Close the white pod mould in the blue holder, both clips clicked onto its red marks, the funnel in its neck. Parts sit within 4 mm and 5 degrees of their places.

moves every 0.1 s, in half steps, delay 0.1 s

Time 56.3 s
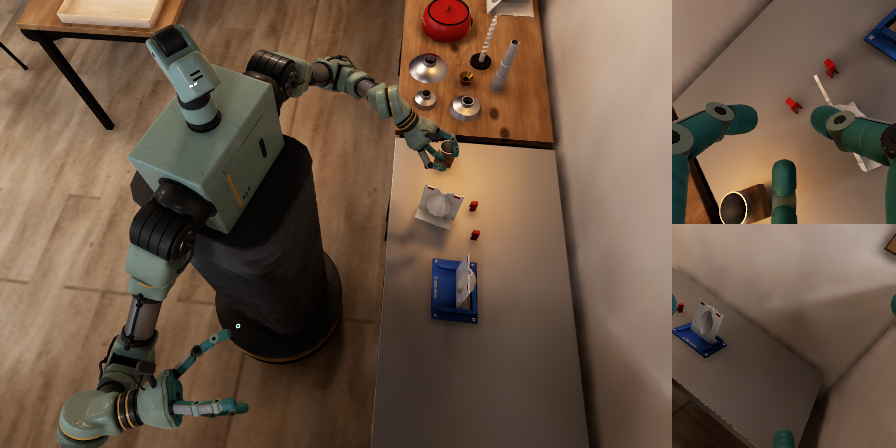C563 R443699274596507527526504404142t500418647i571541647m429541647e370755290 L559761430570564469459500409041t500529646i525486647m475486647e480751502

L440584490500498500500
L457578489
L468566491
L480542496
hold
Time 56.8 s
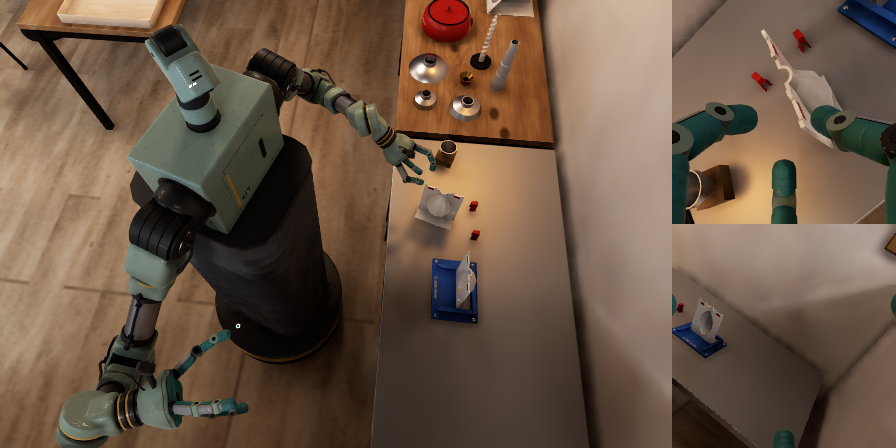C563 R443699274596507526526504404142t500418647i571541647m429541647e370755290 L548778428570565470460500408041t500529646i525486647m475486647e465759498

hold
L499500501
hold
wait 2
L511510496497500500500
L525522490
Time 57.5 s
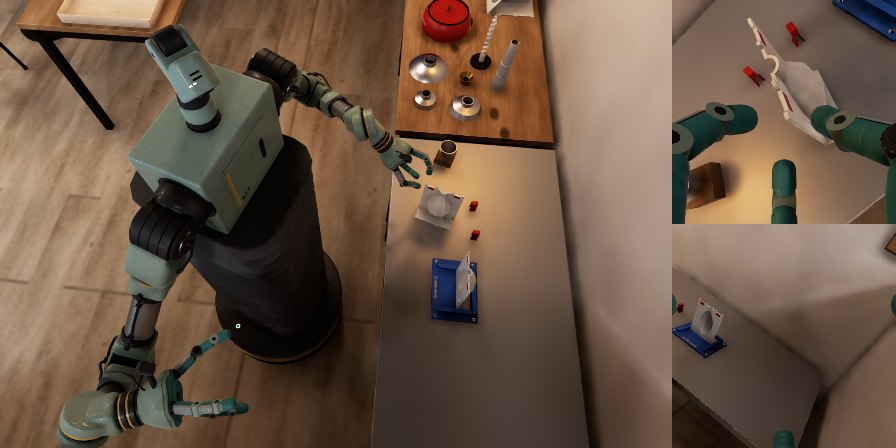C563 R443699274596507526526504404142t500418647i571541647m429541647e370755290 L548779428570564469460500408041t500529646i525486647m475486647e464760498

L537532485
L543536482
L540536482e524514473
L537532485e521512476
L525522490e516508485
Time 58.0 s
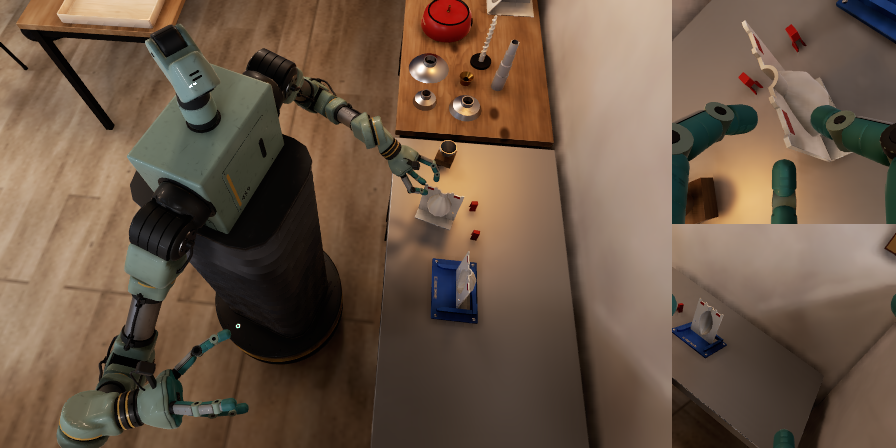C563 R443699274596507526526504404142t500418647i571541647m429541647e370755290 L556785424570564469460499408041t500529646i525486647m475486647e468763492

Le508504491
hold
hold
hold
hold
L500500500501498499500t500495500i495503500m504502500
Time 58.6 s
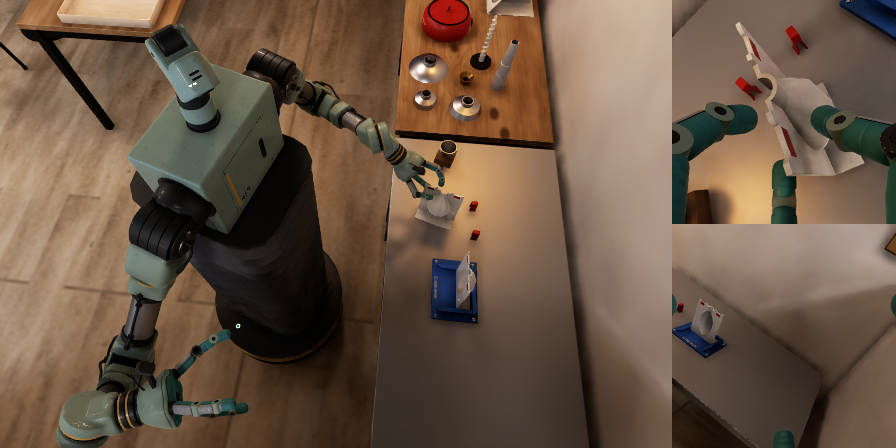C563 R443699274596507526526504404142t500418647i571541647m429541647e370755290 L558788423570564469460499408041t500529646i525486647m475486646e469763491

hold
L500500500t500495500i495503500m504502500
Lt500495500i495503500m504502500
Lt500495500i495503500m504502500
Lt500495500i495503500m504502500
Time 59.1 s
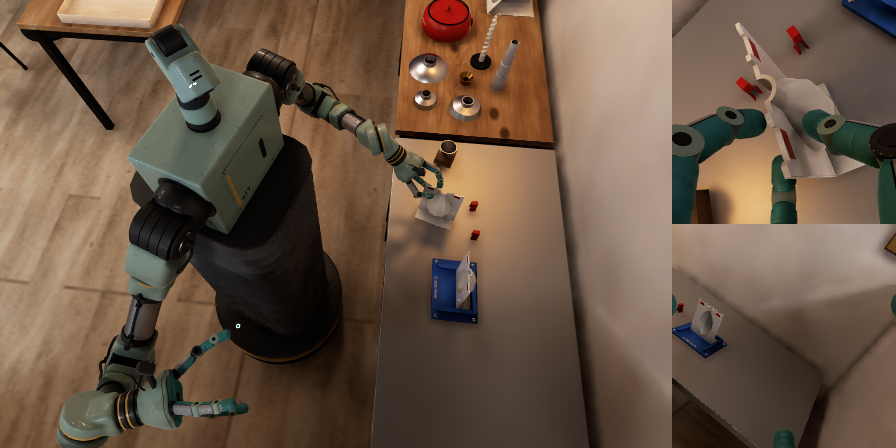C563 R443699274596507526526504404142t500418647i571541647m429541647e370755290 L558788423571564470461500408026t500521646i518490647m481489647e469764490

Lt500495500i495503500m504503500
Lt500495500i495503500m504503500
Lt500495500i495503499m504503500
Lt500495500i494503499m505502500
Lt500495500i495503500m505502500
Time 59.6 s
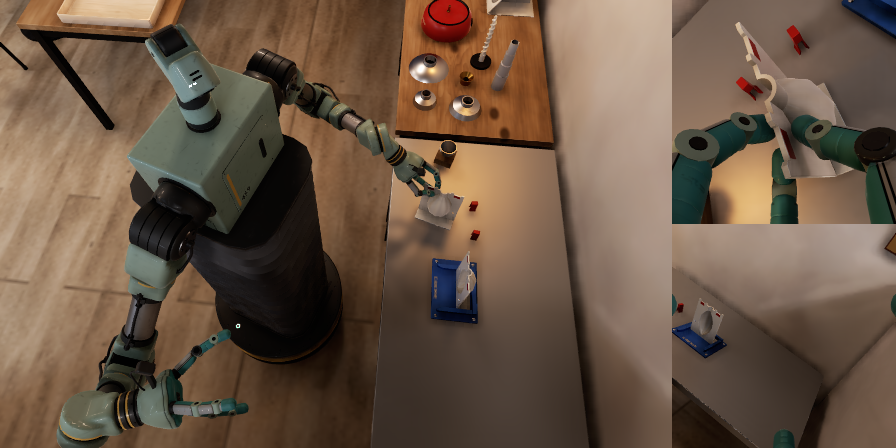C563 R443699274596507526526504404142t500418647i571541647m429541647e370755290 L558788423571564470461500408011t500513647i511494647m487492647e469764490

Lt500495500i498501500m505502500
Lt500501500i501500500m505503500
Lt500501499i501500499m505503499
Lt500488494i485510491m512508492
Lt500476486i473516480m523514481
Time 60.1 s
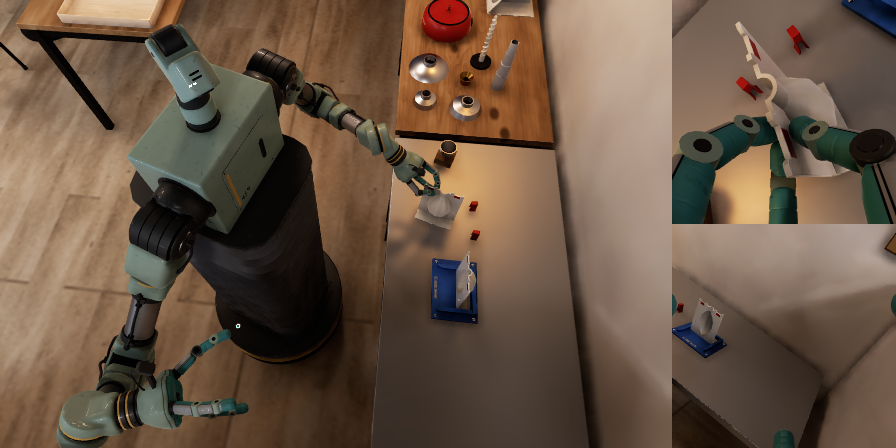C563 R443699274596507526526504404142t500418647i571541647m429541647e370755290 L558788423571564470461500408001t500511646i506495645m494495646e469764490

Lt500469479i467520470m529518471
L499494501t500471480i470519472m528518473
L499472501t500472481i470519471m529518472
L499448499500502500500t500473481
L493436483500512500500
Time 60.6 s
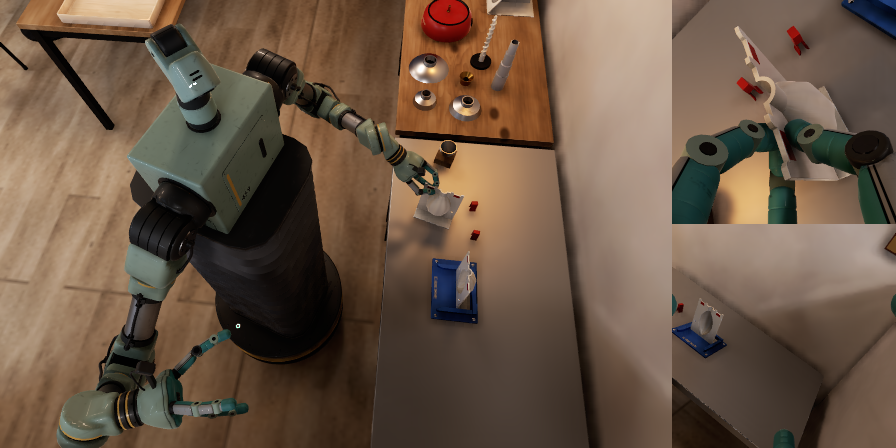C563 R443699274596507526526504404142t500418647i571541647m429541647e370755290 L558785423571564470461500408000t500509646i505495645m495495645e470764490

L488440465500524500500e549472520
L482452444500536500500e557466523
L480462435500544500500e561462522
L478466428500548500500
L477470426501550501500
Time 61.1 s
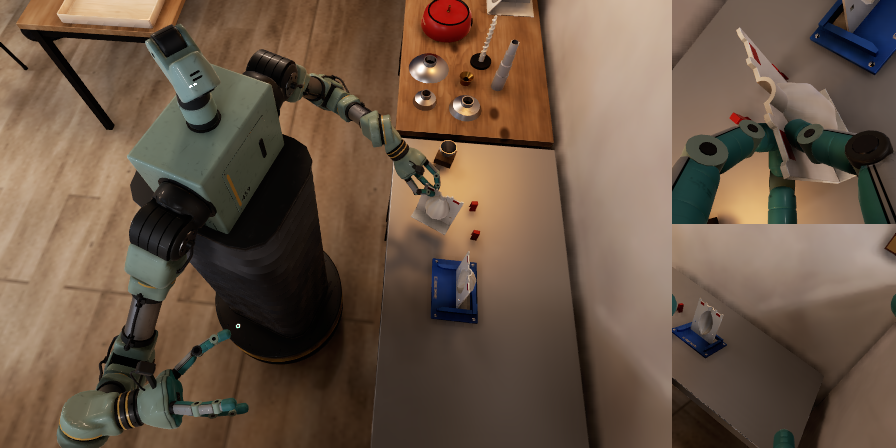C563 R443699274596507526526504404142t500418647i571541647m429541647e370755290 L555775411560564453438501421000t500509646i505495645m495495645e480758494

L478472425501550501500
L483474426501552501500
L491478425500552500500
L499482422500552500500
L509488420499550501500
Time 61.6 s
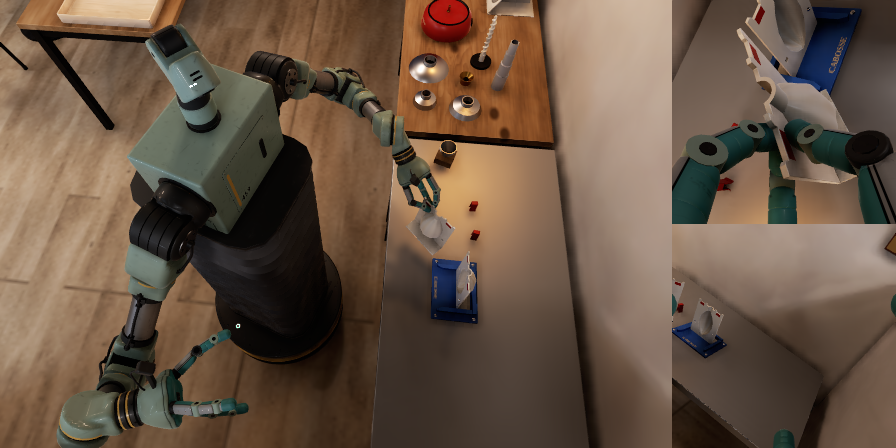C563 R443699274596507526526504404142t500418647i571541647m429541647e370755290 L552771395540565436415501448000t500509646i505495645m495495645e494752492

L518494420500550503500
L527500418500550503500
L536506417501550501500
L542508417500550500500
L544510416500550500500e570492399
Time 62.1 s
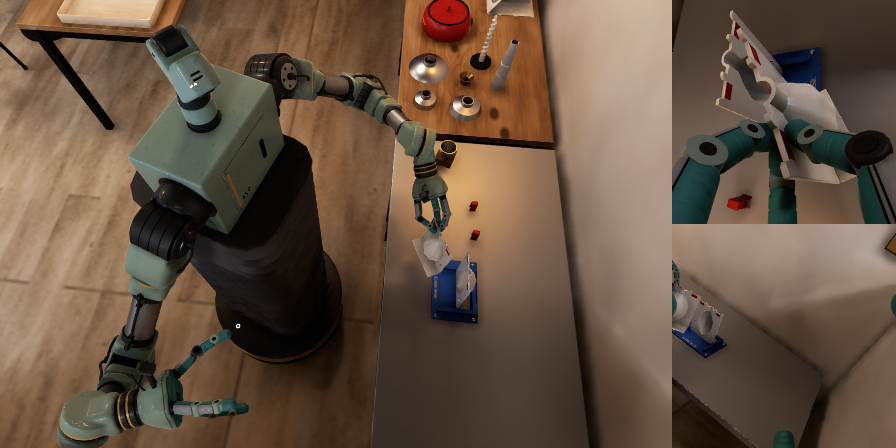C563 R443699274596507526526504404142t500418647i571541647m429541647e370755290 L558773377516566427402500479000t500509646i505495645m495495645e509748480

L544508416500550500500e565490390
L542508419500548500500
L535506430500542500500
L528504444500534500500
L516500466
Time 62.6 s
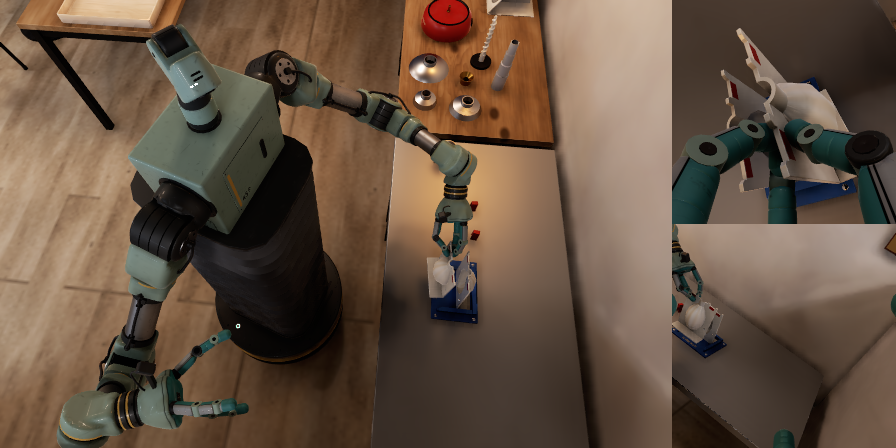C563 R443699274596507526526504404142t500418647i571541647m429541647e370755290 L565775362493567426400500509000t500509646i505495645m495495645e520745459

L508498485
hold
hold
hold
hold
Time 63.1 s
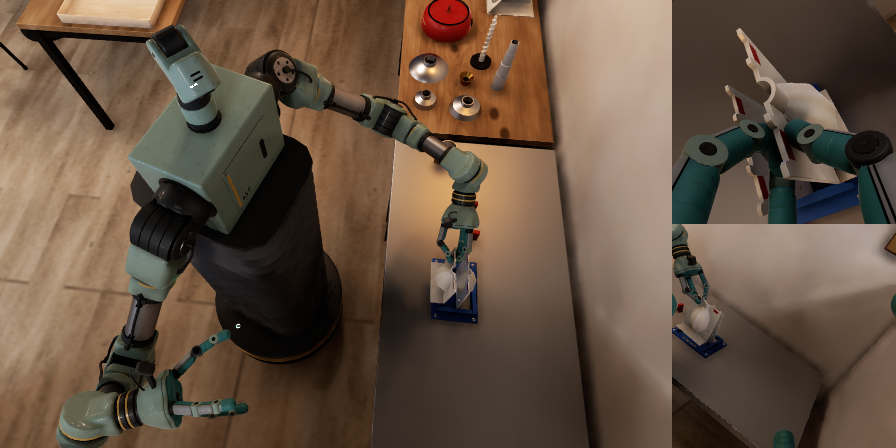C563 R443699274596507526526504404142t500418647i571541647m429541647e370755290 L565775361492567426401500511000t500509646i505495645m495495645e522745456

hold
hold
L500496503
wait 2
L497504500504504498500
L497512497508506497500
L496522496508506497500
L497528497
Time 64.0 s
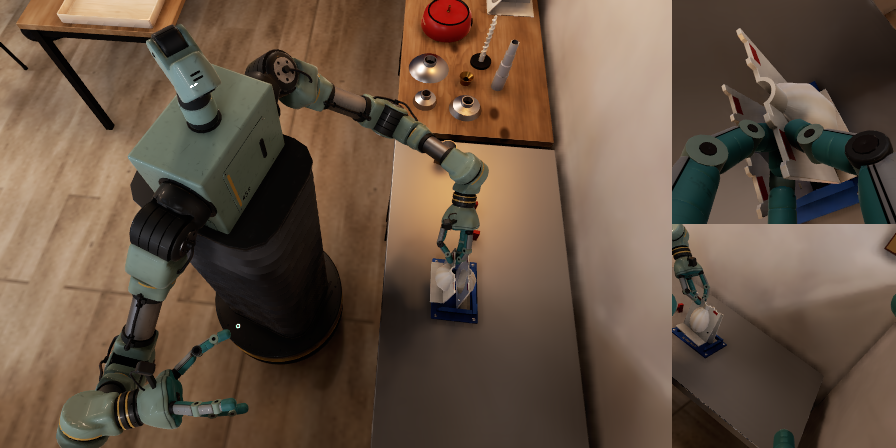C563 R443699274596507526526504404142t500418647i571541647m429541647e370755290 L565777361491569428401501513000t500509646i505495645m495495645e523744454

L497530497503502500500
L497526497500502500500
L497518497497500500500
L499512499494500500500
L500508503492500501500
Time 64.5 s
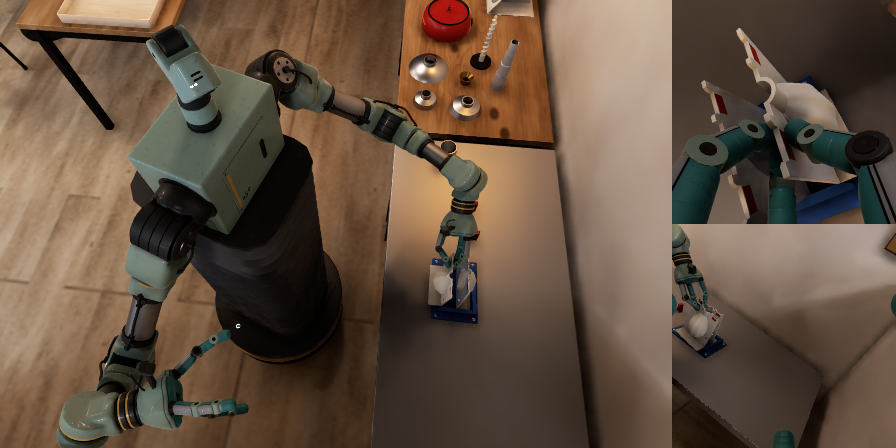C563 R443699274596507526526504404142t500418647i571541647m429541647e370755290 L565782360490569428401501514000t500509646i505495645m495495645e521746452

L501506508492500501500
L499506513490500502500
L500506516489500501500
L500508516489500501500
L500510516489500501500
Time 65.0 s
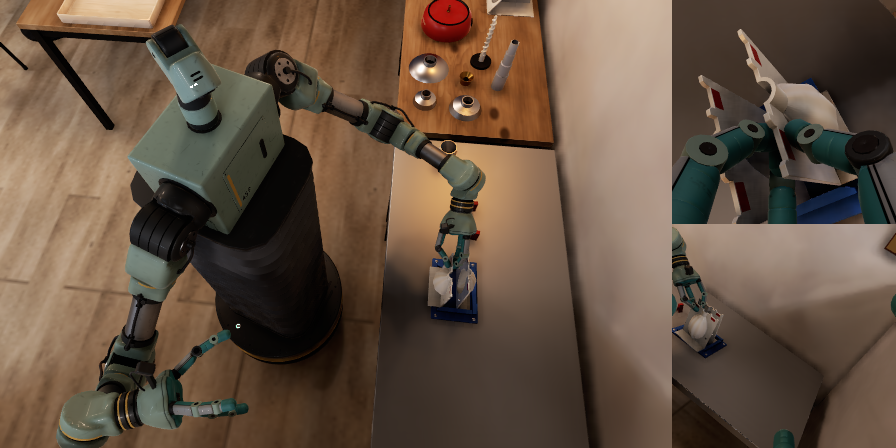C563 R443699274596507526526504404142t500418647i571541647m429541647e370755290 L565784361490564424401501515000t500509646i505495645m495495645e519748454

L501512517489500501500
L501510517489500501500
hold
L499504507
hold
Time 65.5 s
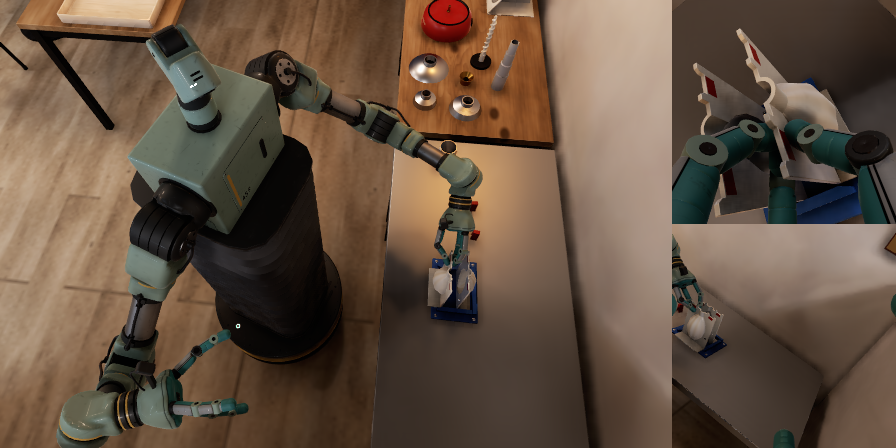C563 R443699274596507526526504404142t500418647i571541647m429541647e370755290 L566786364489559420401501514000t500509646i505495645m495495645e517750455

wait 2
Lt500485492i483511488m516510488
Lt500500501i499500500m501500500
Lt500501500i501499500m499499500
Lt500502500i502499500m498499500
Lt500503499i503499499m497499499
Lt500508499i508497500m493497500
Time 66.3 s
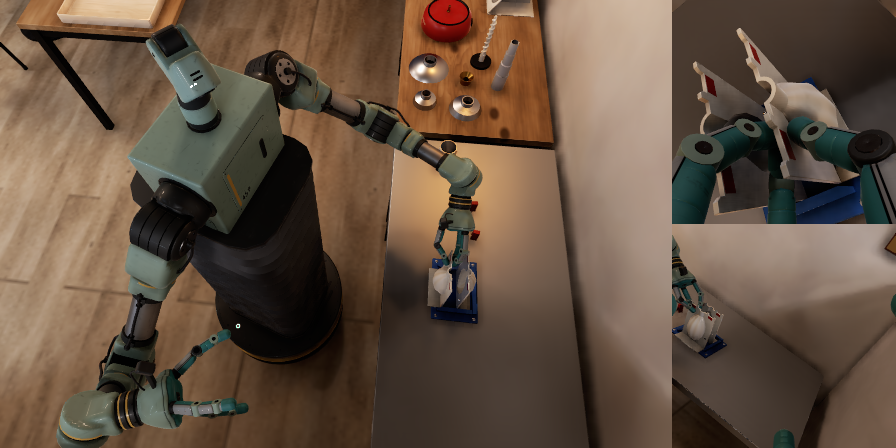C563 R443699274596507526526504404142t500418647i571541647m429541647e370755290 L566786363489559420401501514006t500512647i507493645m492493645e517751455

Lt500511500i511496501m491496501
Lt500507500m492497501
Lm495498501
hold
L501488514
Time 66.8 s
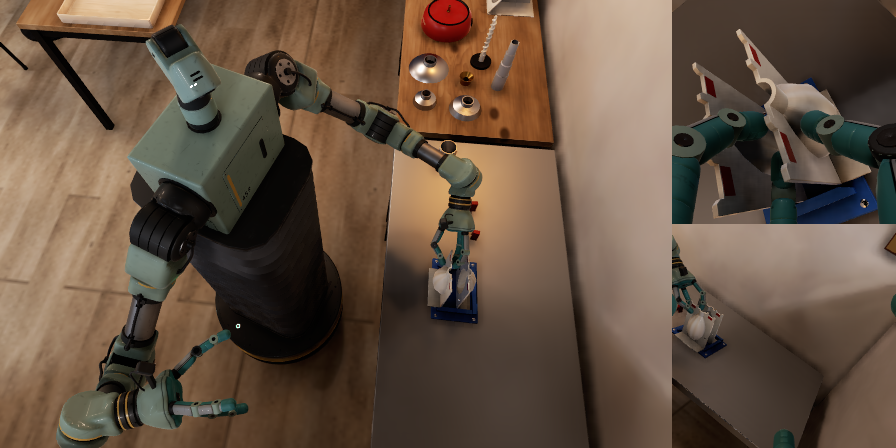C563 R443699274596507526526504404142t500418647i571541647m429541647e370755290 L566786363489559420401501514026t500521646i518489646m483490646e517751455

L502474534m499500500
L506456553t500492500i493505500m504503500
L506440566t500490500i492505500
L505420558500498500500t500496500i496503500
L502394540501496499500t500496500i496502500m504502500
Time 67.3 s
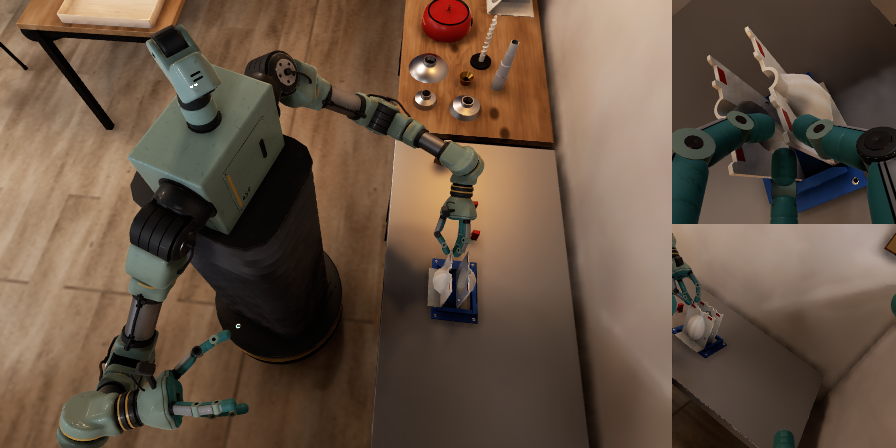C563 R443699274596507527526504404142t500418647i571541647m429541647e370755290 L567776373490560420401502514013t500514646i512493647m486492646e518747464

L492384515505488494500m504502500
L474392490511476488500t500499500i497502499m502501499e511466539
L451436470516462482500t500492496i489507493m510506494e493496526
L433494455517450478500t500498499i496502498m503502498e472534505
L422548447518444473500t500494497i493504496m507504496e452570476
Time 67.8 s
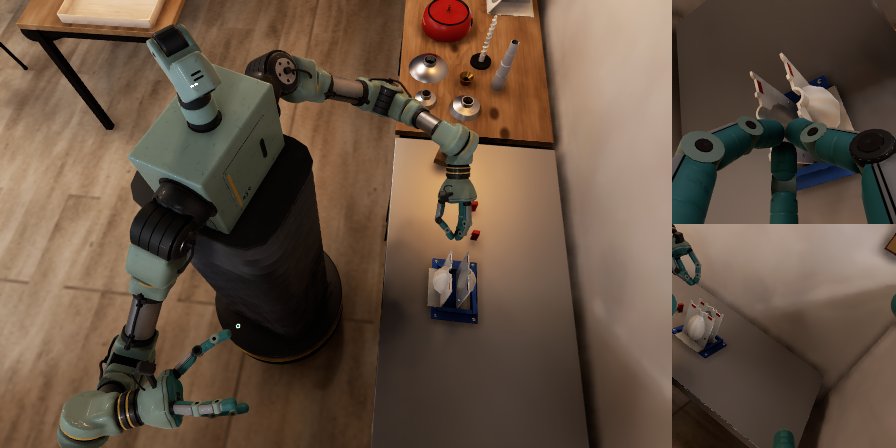C563 R443699274596507526526504404142t500418647i571541647m429541647e370755290 L561764370513567427401511493001t500509645i506496644m492496644e519742471

L417580443518442473500t500495498i493504497m507504497e433600443
L420594443517444472500t500500501i499500500m500500501
L429606448515446474500
L442618457514452475500t500503501i504498502m498498502
L459630471512462481500t500502501e395582434
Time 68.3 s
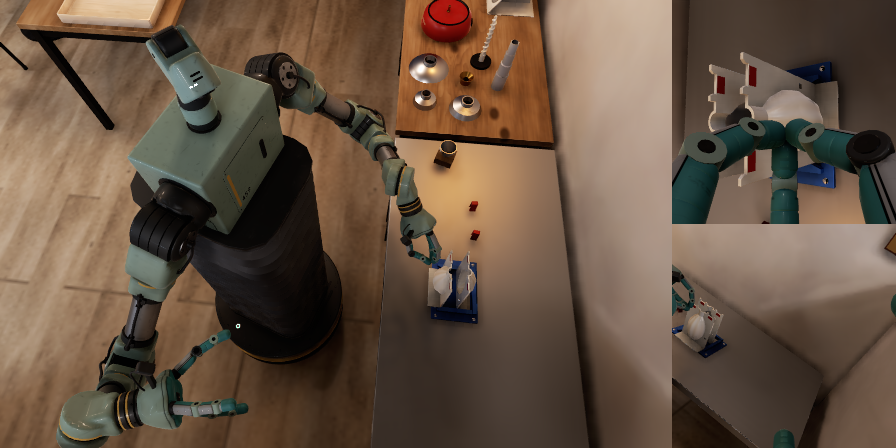C563 R443699274596507526526504404142t500418647i571541647m429541647e370755290 L548782360545569443411529464002t500510646i507496645m492496645e502763457

L474636485509472487500e415556457
L488634495507482493500
L497624497504490496500i501499500
L505606497
L514584493501498499500
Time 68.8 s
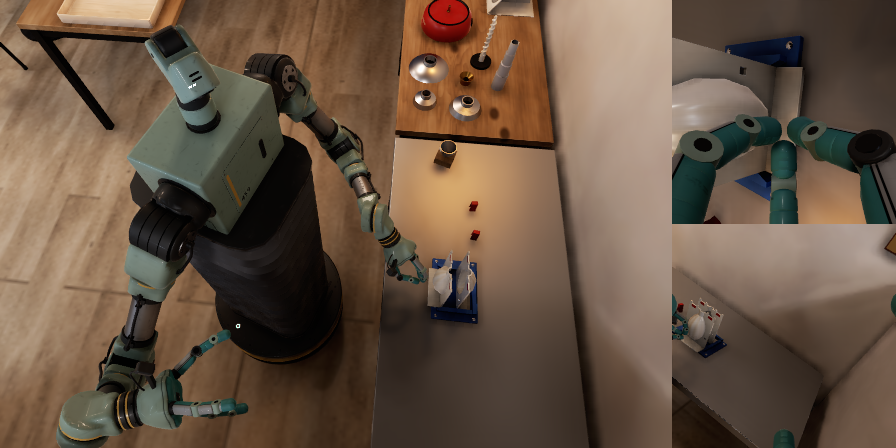C563 R443699274596507526526504404142t500418647i571541647m429541647e370755290 L546807358556568454419536454006t500511647i510494646m491495646e489772451

L522560493
L529538494e520492483
L538520496
L544506496
L547500498
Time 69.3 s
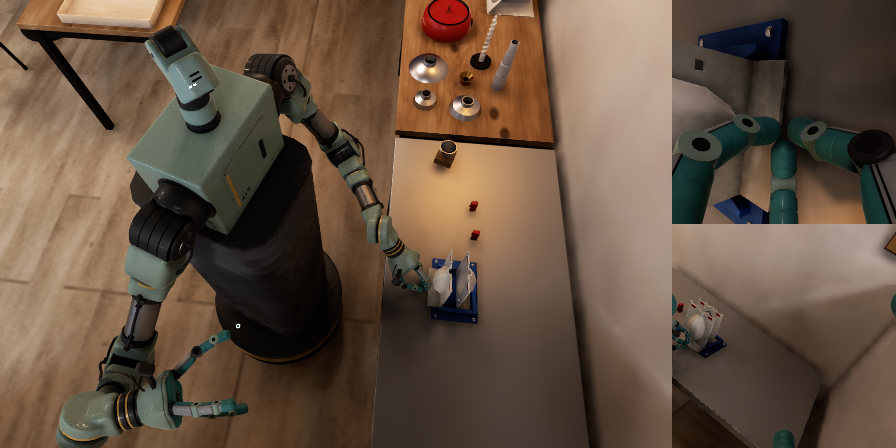C563 R443699274596507526526504404142t500418647i571541647m429541647e370755290 L553816356557568454419536454006t500511647i510494646m491495646e492771448

L545496497
L545498497m499500501
L546498496
L546498496m498499501
L552498498
